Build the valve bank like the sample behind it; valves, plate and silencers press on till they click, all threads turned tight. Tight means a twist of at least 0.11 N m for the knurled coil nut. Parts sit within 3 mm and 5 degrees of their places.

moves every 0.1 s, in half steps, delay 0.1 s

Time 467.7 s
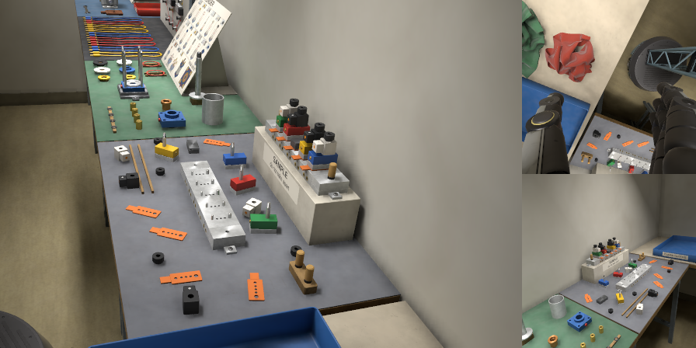C528 R396593382500600500434500575152t500408676i530590678m500590678r470590678e409421433

hold
R508492501500498500500t500503500i500497500m500497500r500497500
R520482502500494500500t500507500i500493500m500493500r500493500
R540466505500490500500t500510500i500490500m500490500r500490500
R560454507500486500500t500510499i500490499m500490499r500490499
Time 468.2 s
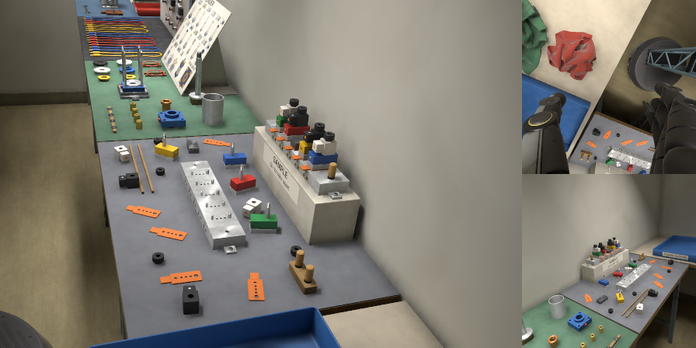C528 R399590382500600500432500573148t500413677i530584679m500584679r470584679e410420435

R581440510500480500500t500509499i500490499m500490499r500490499
R599428516500474500500t500507500i500490500m500490500r500490500
R612420524500470500500t500506500i500490500m500490500r500490500
R621420531500470500500t500507500i500490500m500490500r500490500
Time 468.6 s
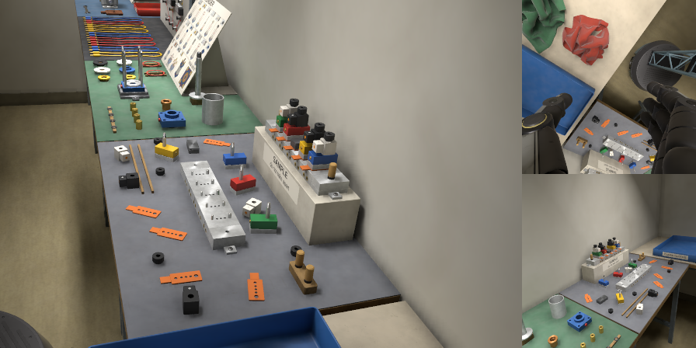C528 R416577384500600500421500562124t500424676i530571678m500571678r470571678e415415449

R626424538500468500500t500507499i500489500m500489500r500489500
R628430544500468500500t500508499i500489500m500489500r500489500
R627434552500468500500t500508500i500489500m500489500r500489500
R628438560500468500500t500509500i500489500m500489500r500489500
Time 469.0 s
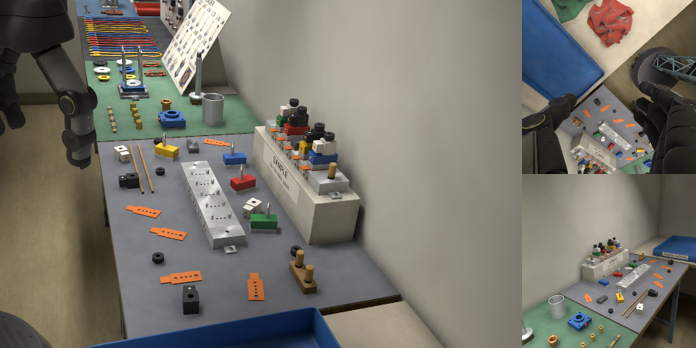C528 R442562392500600500409500542102t500432676i530558678m500558678r470558678e419409467

R627444566500468500500t500510500i500489500m500489500r500489500
R624452572500468500500t500510500i500489500m500489500r500489500
R621458580500468498500t500510500i500488500m500488500r500488500
R620462586500468498500t500510500i500488500m500488500r500488500e508500547
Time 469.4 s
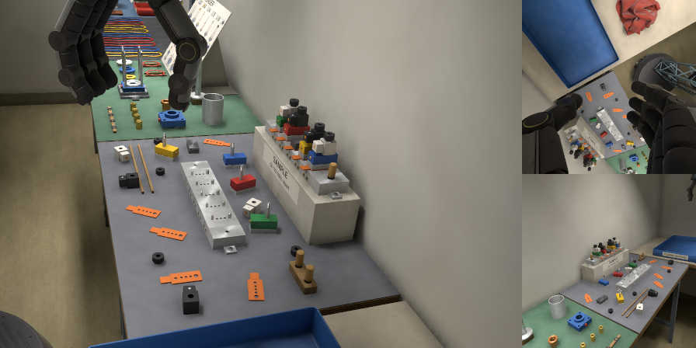C528 R468550406499600500402499520078t500442676i530544678m500544678r470544678e421408481

R615468593500468498500t500510500i500488500m500488500r500488500
R613474599500468500500t500511500i500489500m500489500r500489500
R606480602500468500500t500511500i500489500m500489500r500489500
R598484601500470498500t500512500i500489500m500489500r500489500
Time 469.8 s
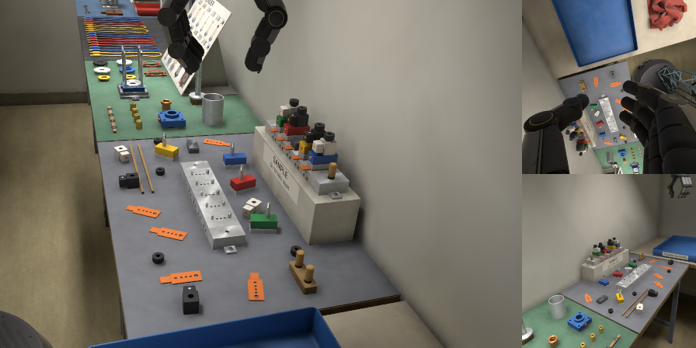C528 R492544426499600499400499497052t500454676i530530678m500530678r470530678e424410492

R581490593502476498500t500512500i500495500m500495500r500495500
R565494579502480498500t500512500i500495500m500495500r500495500
R549496560500484498500t500512500
R535498543500488498500t500512500
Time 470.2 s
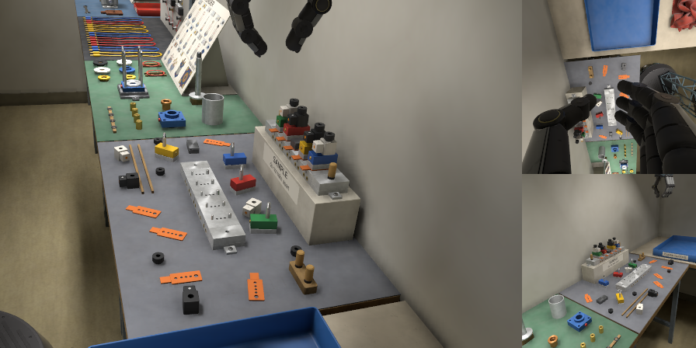C528 R508542444500600500402500480030t500468676i530522678m500522678r470522678e427414500

R519500525t500510497i500493498m500493498r500493498
R507500511t500501500i500499500m500499500r500499500
Rt500501500
Rt500507498i500498499m500498499r500498499
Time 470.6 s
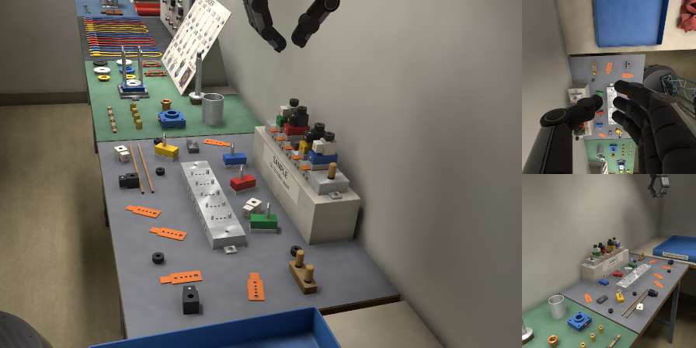C528 R512542448500600500403500477018t500477675i530518677m500518677r470518677e428415503

R498500500t500519493i500491497m500491497r500491497
Rt500499500i500501500m500501500r500501500
Rt500495503i500505502m500505502r500505502
R500504500i500506502m500506502r500506502
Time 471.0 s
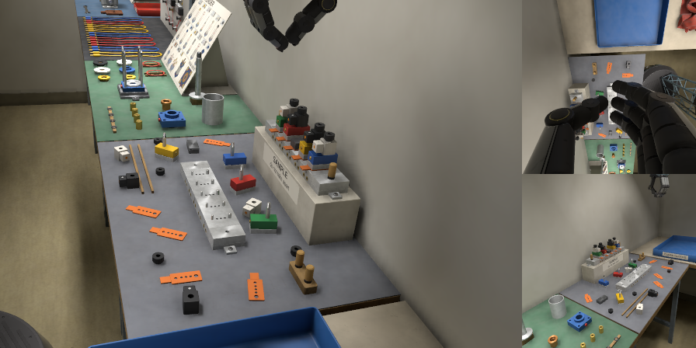C528 R512542448500600500403500477008t500484673i530515677m500515677r470515677e428415503

R500510500t500496502e499510496
R500518500e498520498
R498526500e498528500
R498532500e500532500
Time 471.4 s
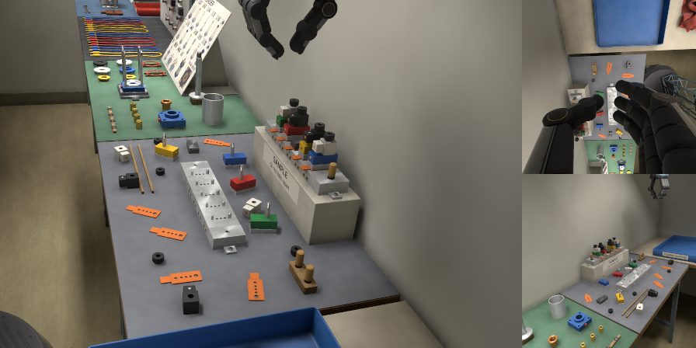C528 R512545448500600500403500477017t500479676i530519678m500519678r470519678e428417502

R500540500e500538498
R500546500e502544498
R500552500e502548500
R500552500e502548500
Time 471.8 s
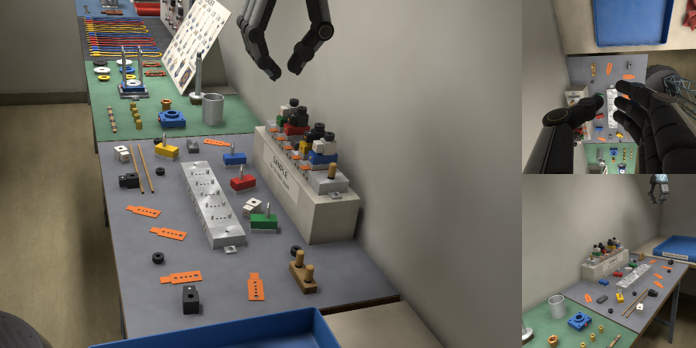C528 R512554448500600500403500477018t500478676i530519678m500519678r470519678e428425502

R500546500e500546500
R500542500e500544500
R498542500e500542500
R498540500e500540500
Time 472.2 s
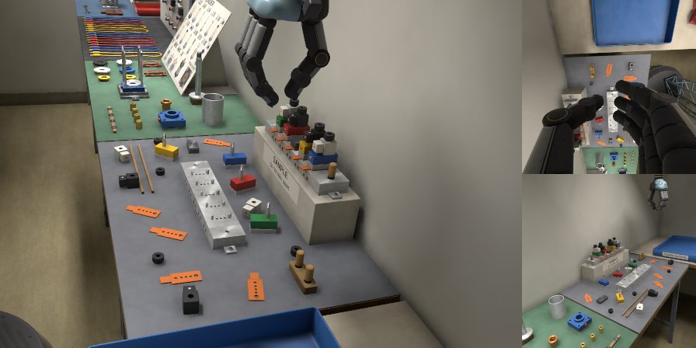C528 R512564448500600500403500477018t500478676i530519678m500519678r470519678e428434502

R500540500e500542500
R500542500e500544500
R500542500e500544500
R500544500e500544500
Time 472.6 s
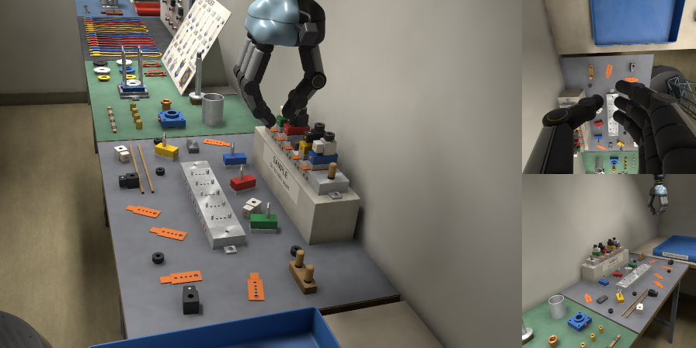C528 R512573448500600500403500477018t500478676i530519678m500519678r470519678e428443502

R500542500e500544500
R498546500e500544500
R500542500e500542500
R500542502e500542500
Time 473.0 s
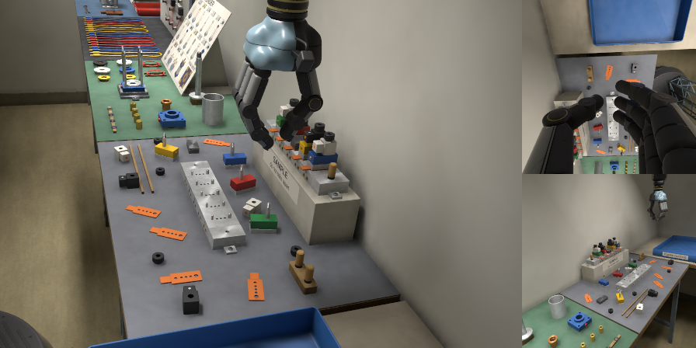C528 R512582448500600500403500477018t500478676i530519678m500519678r470519678e428452502

R500540500e500542500
R498540500e500542500
R500540500e500542500
R500540502e500542500
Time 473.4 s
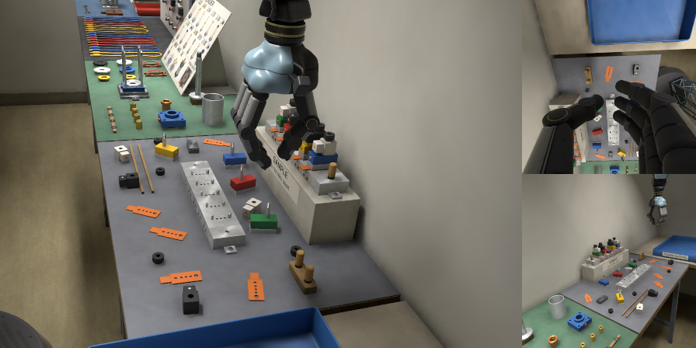C528 R512590448500600500403500477018t500478676i530519678m500519678r470519678e428461502

R500544500e500544500
R500544500e500544500
R498544500e500544500
R500542500e500542500
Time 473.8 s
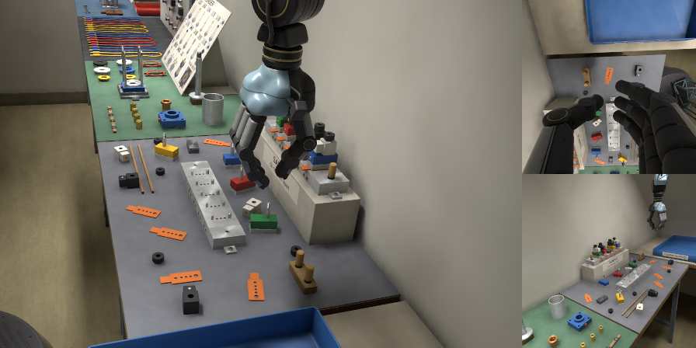C528 R512599448500600500403500477018t500478676i530519678m500519678r470519678e428470502

R500542500e500542500
R500540500e500542500
R498542500e498542500
R500544500e500544500
